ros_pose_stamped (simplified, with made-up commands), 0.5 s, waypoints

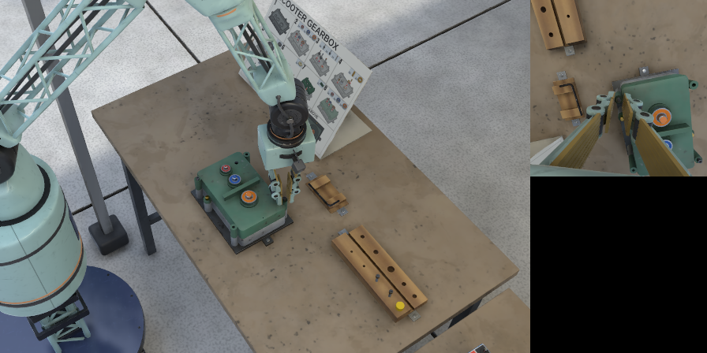R 617 -311 109, 0 0 -100, -94 33 0, 18. Camera 6 -1146 1547, 33 50 -80, 84 -55 0
pose: {position: {x: 0.6165, y: -0.3107, z: 0.1090}, orientation: {x: -0.578, y: 0.816, z: 0.000, w: 0.002}}
gripper: {position: 0.0176}

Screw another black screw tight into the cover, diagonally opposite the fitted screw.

pose: {position: {x: 0.6166, y: -0.3107, z: 0.1091}, orientation: {x: -0.789, y: 0.615, z: 0.001, w: 0.002}}
